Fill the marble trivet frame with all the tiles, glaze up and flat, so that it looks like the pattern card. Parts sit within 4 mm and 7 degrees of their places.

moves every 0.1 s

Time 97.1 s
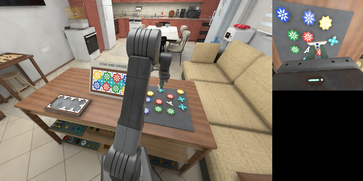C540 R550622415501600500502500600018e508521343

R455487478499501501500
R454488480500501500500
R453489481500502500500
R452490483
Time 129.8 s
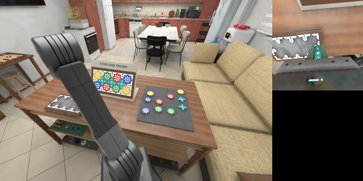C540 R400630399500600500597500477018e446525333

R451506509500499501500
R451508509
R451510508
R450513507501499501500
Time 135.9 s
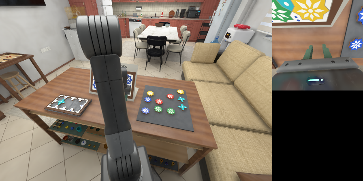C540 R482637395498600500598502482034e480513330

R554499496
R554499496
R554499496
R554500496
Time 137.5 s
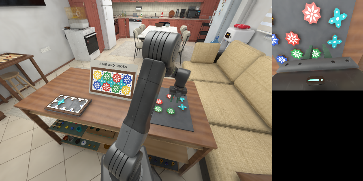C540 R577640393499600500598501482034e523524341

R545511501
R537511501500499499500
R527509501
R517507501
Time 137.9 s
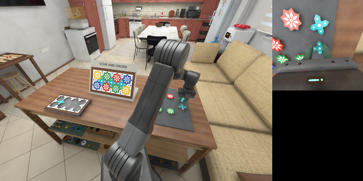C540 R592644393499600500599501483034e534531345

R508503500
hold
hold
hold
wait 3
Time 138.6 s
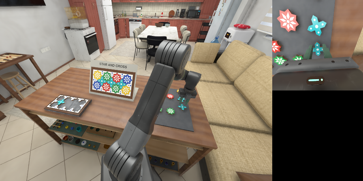C540 R594645393499600500599501483034e535532346

R498499500
hold
hold
hold
R499505499
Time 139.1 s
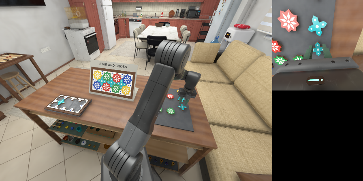C540 R593645394499600500599501483034e535532346

R499510499
R499511499
R499509499500501499500
R499507499
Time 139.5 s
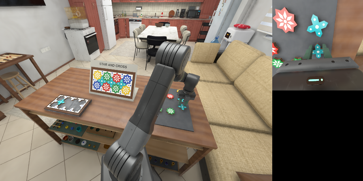C540 R593650394500600500598500483034e536534348

R499505499
hold
hold
R500498500501500500475
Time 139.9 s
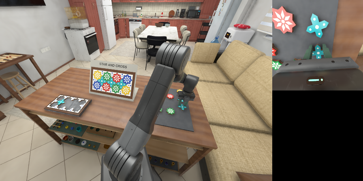C540 R593651393500600500598500482034e536535348

hold
R499499499
hold
hold
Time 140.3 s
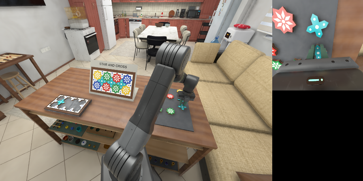C540 R593651393500600501598500482018e536534348

hold
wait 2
R500490499
R498481499
R491473499
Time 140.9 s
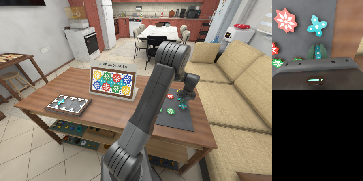C540 R593647393500600501598500482018e535533346

R482470500
R471473500
R463479500
R455486500
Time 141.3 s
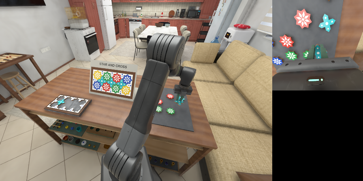C540 R581636394500600501598500482018e525525341

R450492500
R448495501
R448496501500501501500
R449496500
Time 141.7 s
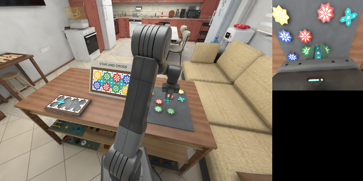C540 R559634395500600501598500482018e513518337

R449497500
R448497500
R448498500
R448498500
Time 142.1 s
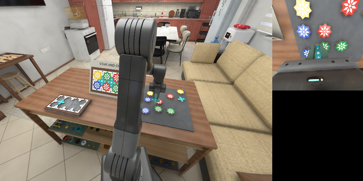C540 R536633395500600501598500482018e502514332

R448499501
R448499501500501500500
R448500500
R448500500
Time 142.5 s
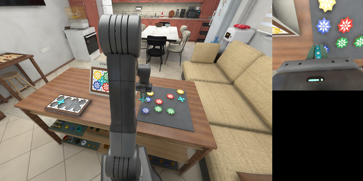C540 R514633395501600500598499481018e493512329

R449500501500500501500
R449500501
R448501500
R448501500
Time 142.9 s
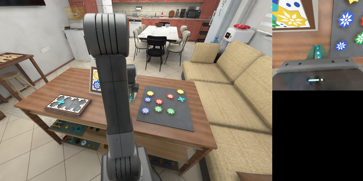C540 R491633396501600500598499480018e485512328

R449502501500501501500
R449502502
R449502501
R448502501
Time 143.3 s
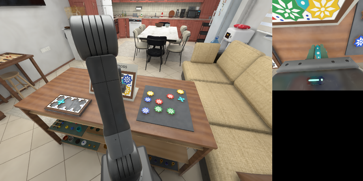C540 R468634396500600500598500479018e476513328

R448501501
R449502501
R449502501
R449502501
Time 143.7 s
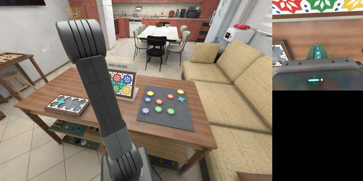C540 R445635397500600500598500480018e466516330

R449501501500501501500
R449502501
R449502501
R449503501
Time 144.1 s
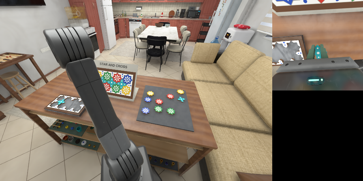C540 R422636397500600500598500479018e455520332

R450505500
R450508500
R451510501501501500500
R456511501
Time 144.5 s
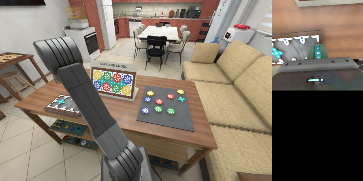C540 R400640398501600500598499478018e442528335

R464511500500500501500
R475509500
R485506500
R493502499
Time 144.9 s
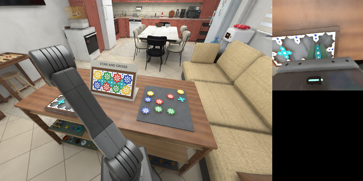C540 R387644398500600500598500478018e435534337

hold
R501499500
hold
hold
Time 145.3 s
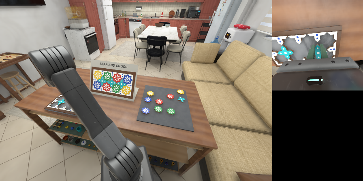C540 R387645398500600500598500478018e434534337

R501499499
R502499499
R503499499
hold
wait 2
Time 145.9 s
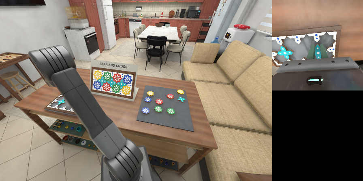C540 R387645398500600500598500478018e435534337

R500502499500501500500
R500506499
R500507500
R501506500
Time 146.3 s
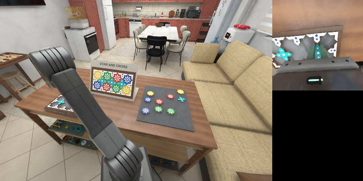C540 R387648398500600500597500477018e434535338

R501505499
R501504499
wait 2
R501500500500500500510
R501500500500500500508
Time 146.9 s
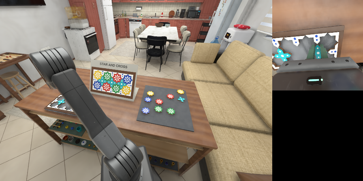C540 R387649398500600500597500477018e433536338

hold
R501499499
hold
hold
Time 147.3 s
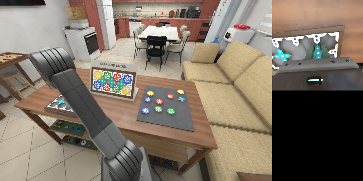C540 R387649398500600500597500477026e433536338

hold
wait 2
R501491500
R502482500500500500508
R510476499
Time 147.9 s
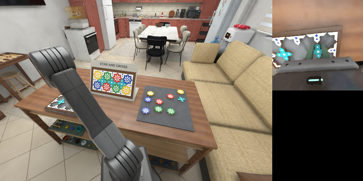C540 R387646398500600500597500477026e434535337

R519476498500499500500
R530481497500498500500
R539487497500498500500
R547492497500498500500
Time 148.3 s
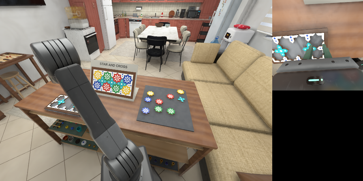C540 R399637397500600500598500479034e443527334

R551496497500498500500
R553498497500498500500
R554498496500498499500
R554497496500498499500
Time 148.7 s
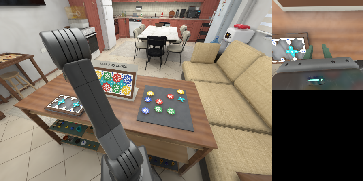C540 R422637396500600500598500482034e455520332

R553497497500498500500
R553497498500498500500
R554497498500498499500
R554496498500498499500
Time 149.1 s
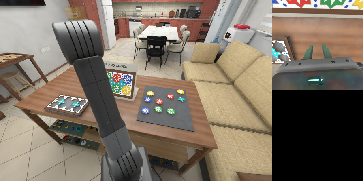C540 R446635395500600500599500486034e467515329

R553496498500498500500
R553497498500498500500
R553497499500498499500
R553497500500498499500
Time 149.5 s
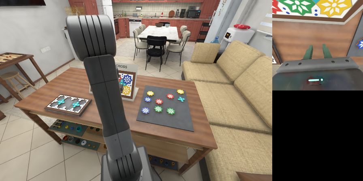C540 R469634395499600500599501489034e477513327

R553497501500498499500
R554498501500498499500
R553498502500498499500
R553497502500498499500
